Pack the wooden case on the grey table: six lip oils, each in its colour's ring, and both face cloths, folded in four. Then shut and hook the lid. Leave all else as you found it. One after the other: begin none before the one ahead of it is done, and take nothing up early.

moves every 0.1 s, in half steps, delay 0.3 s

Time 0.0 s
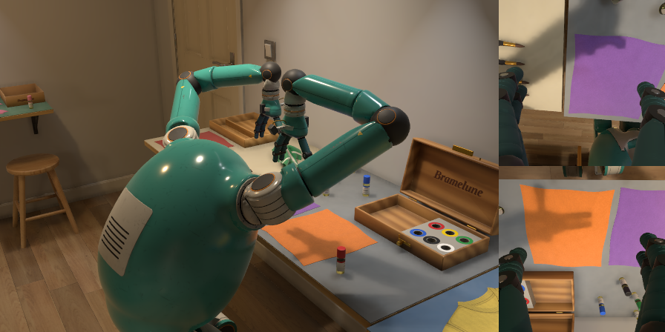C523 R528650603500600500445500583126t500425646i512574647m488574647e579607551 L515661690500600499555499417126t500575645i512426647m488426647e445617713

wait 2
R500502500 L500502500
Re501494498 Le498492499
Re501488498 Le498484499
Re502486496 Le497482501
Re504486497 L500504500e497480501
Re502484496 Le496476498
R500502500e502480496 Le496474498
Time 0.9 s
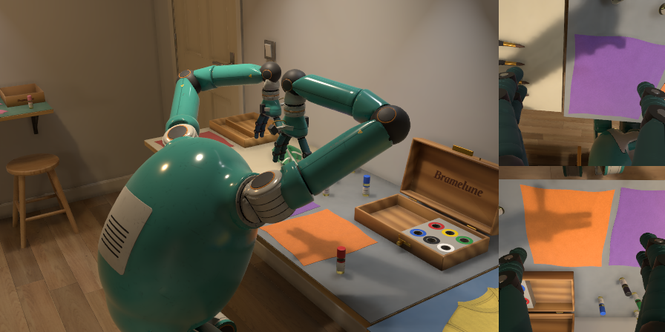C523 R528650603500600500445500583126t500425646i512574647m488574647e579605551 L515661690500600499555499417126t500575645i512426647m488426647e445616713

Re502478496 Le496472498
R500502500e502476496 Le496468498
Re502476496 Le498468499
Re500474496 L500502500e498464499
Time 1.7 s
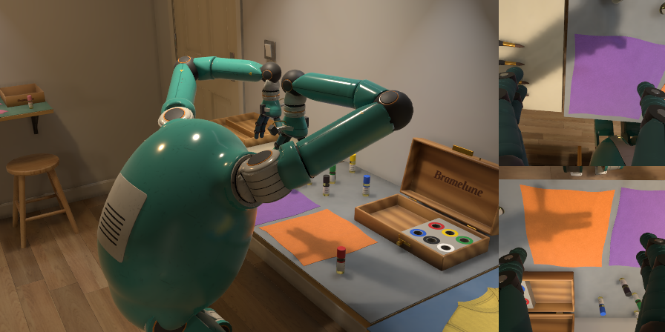C523 R528650603500600500445500583126t500425646i512574647m488574647e580596550 L515662690500600499555499417126t500575645i512426647m488426647e444603713

Re494472495 Le503464495
Re490468493 Le504458491
R500500500e488466492 Le505454489
Re486472491 L497500501e503462488
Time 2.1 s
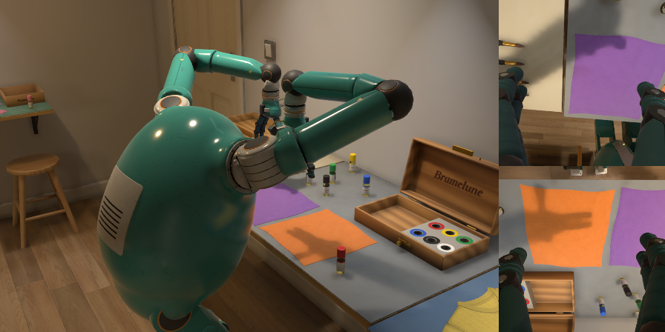C523 R528650603500600499445501583126t500425646i512574647m488574647e579590549 L515662690500600499555499417126t500575645i512426647m488426647e444595712

Re488478492 Le502472490
R500498500e490480493 L500498500e502478492
Re494488495 Le503488495
Re494488495 L502494501e498488495
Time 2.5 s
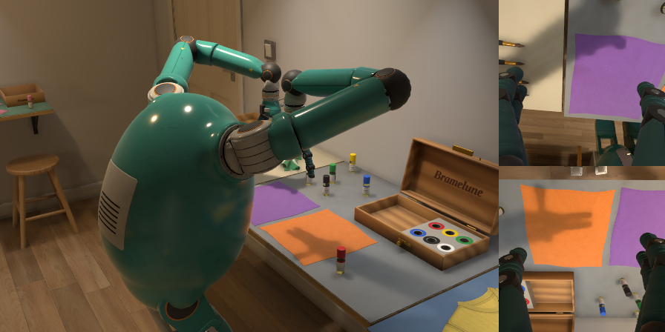C523 R528650603500600499445501583126t500425646i512574647m488574647e577583547 L515662690500600499555500417126t500575645i512426647m488426647e445586709

R499494502 L500492500e498488495
Le501498498
R500498500
hold
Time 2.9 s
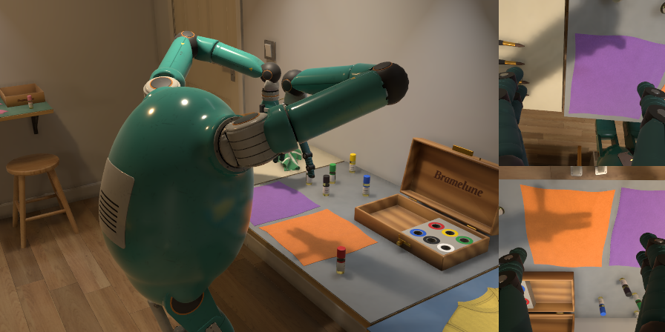C523 R529650603500600500445500583126t500425646i512574647m488574647e575579546 L515661690500600499555499417126t500575645i512426647m488426647e445582708

L502496501
hold
R507498494500506500500t500507500i500494500m500494500 L496496503t500493500i500507500m500507500
R523500484500520500500t500512500i500488500m500488500 L485490508t500488500i500512500m500512500
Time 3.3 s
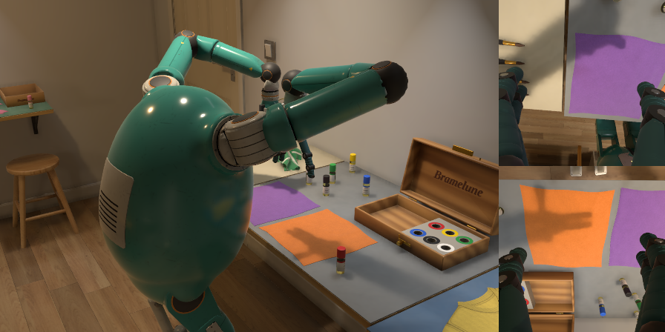C523 R528650603500600499445500583126t500425646i512574647m488574647e574579546 L515662690500600499556499417126t500575645i512426647m488426647e445582708

R540504472500536500500t500511500i500489500m500489500 L471482515t500488500i500512500m500512500
R559506459500552500500t500509499i500490499m500490499 L456476523502500501500t500491500i500511500m500511500
R571506452500564500500t500507500i500489500m500489500 L452474526t500493500i500511500m500511500
R575506449501568498500t500506500i500489500m500489500 L461478522t500495500i500511500m500511500
